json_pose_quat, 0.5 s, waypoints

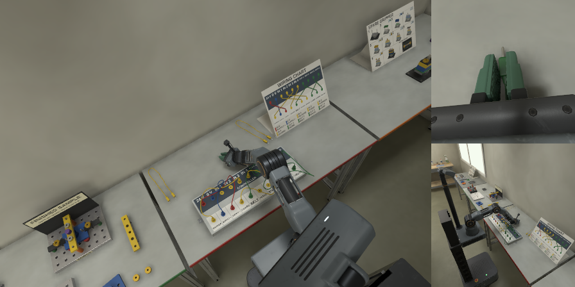R 714 -11 24, 75 41 -53, 48 -88 0, 12. Base. Camera -36 318 1287, 55 -22 -81, -54 -83 -13
{"arm": {"position": [0.714, -0.011, 0.024], "rotation": [0.122, -0.847, -0.215, -0.471], "gripper": 0.012}, "base": [0.000, 0.000, 0.000]}

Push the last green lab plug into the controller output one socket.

{"arm": {"position": [0.702, -0.017, 0.093], "rotation": [0.129, -0.873, -0.211, -0.421], "gripper": 0.000}}
